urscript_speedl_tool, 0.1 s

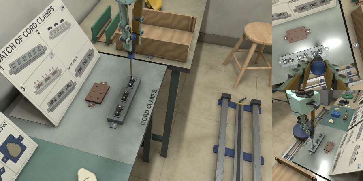R -14 501 729, 0 100 0, 65 0 76, 32. Camera 726, 0 71 70, 100 0 0

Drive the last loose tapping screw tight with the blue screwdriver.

speedl(in_tool([0.005, 0.029, 0.001, -0.03, 0.02, -1.56]), a=5)
rq_move(255)
